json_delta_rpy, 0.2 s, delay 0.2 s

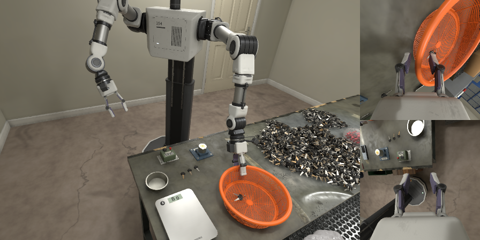R 643 -31 264, 9 47 -88, 65 -70 -31, 49. L 593 537 65, 42 29 -86, 71 48 51, 44. Camera 1281 459 727, -80 -25 -54, -33 94 5

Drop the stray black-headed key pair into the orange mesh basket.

{"left": {"position": {"x": -8.4, "y": -5.9, "z": 17.3}, "rotation": {"roll": -0.2, "pitch": 0.4, "yaw": 0.5}, "grip": 0.50}}
